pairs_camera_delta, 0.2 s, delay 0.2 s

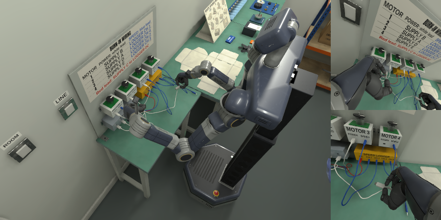R 92 -152 1409, -29 76 58, -60 -61 51, 1, tips 18 34 107, 19 56 109, 6 45 63, -10 43 56, -22 41 51. L -133 -27 1060, 36 -35 87, 93 8 -35, 11, tips 17 -29 106, 17 -65 108, 7 -44 74, -10 -40 66, -22 -39 60. Base. Camera 1216, 2 -59 -81

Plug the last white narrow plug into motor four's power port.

R: position x=-29 y=-31 z=-5 rotation rx=-0.5 ry=+15.4 rz=+23.7 grip=-1 thumb thumb_x=+2 thumb_y=+15 thumb_z=-9 index index_x=+3 index_y=-14 index_z=-9 middle middle_x=+0 middle_y=+0 middle_z=+0 ring ring_x=+0 ring_y=+0 ring_z=+0 little little_x=+0 little_y=+0 little_z=+0 | L: position x=+0 y=+0 z=+0 grip=+1 thumb thumb_x=+0 thumb_y=+0 thumb_z=+0 index index_x=+0 index_y=+0 index_z=+0 middle middle_x=+0 middle_y=+0 middle_z=-1 ring ring_x=+0 ring_y=+0 ring_z=+0 little little_x=+0 little_y=+0 little_z=+0 | base forward=+0 left=+0 turn_left=+0.0
